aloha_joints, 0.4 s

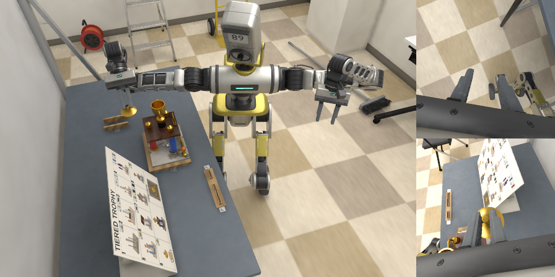R joints 149 99 -89 108 -73 104 -1, 316 -448 349, 67 23 -70, 33 -94 0, 14. L joints 120 73 -73 120 -67 109 37, 333 287 293, 28 -9 -95, -29 -96 0, 42. Torso joints 275. Base. Camera 1191 -85 1106, -68 -5 -73, -4 100 -4
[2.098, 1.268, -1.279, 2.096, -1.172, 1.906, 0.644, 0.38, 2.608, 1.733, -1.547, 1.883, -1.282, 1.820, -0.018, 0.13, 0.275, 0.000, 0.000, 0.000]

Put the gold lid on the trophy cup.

[2.099, 1.267, -1.278, 2.095, -1.171, 1.908, 0.645, 0.38, 2.508, 1.828, -1.286, 2.107, -0.981, 1.880, 0.080, 0.00, 0.274, 0.000, 0.000, 0.000]
